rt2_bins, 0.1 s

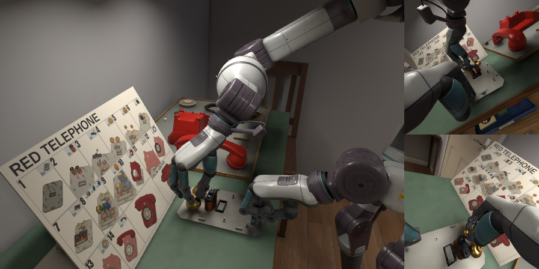R 742 -31 50, 4 1 -100, 100 6 4, 6, tips 20 43 153, 34 68 154, 8 71 153. L 624 79 24, 20 -17 -96, -75 60 -27, 0, tips 30 -54 100, 25 -63 154, 8 -54 93. Base. Camera 925 522 503, -31 -84 -44, -94 34 1

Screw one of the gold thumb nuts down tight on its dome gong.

0 128 128 128 128 128 90 255 128 128 128 128 128 128 128 128 128 128 128 128 128 128 128 255 128 128 128 128 128 128 128 128 128 128 128 128
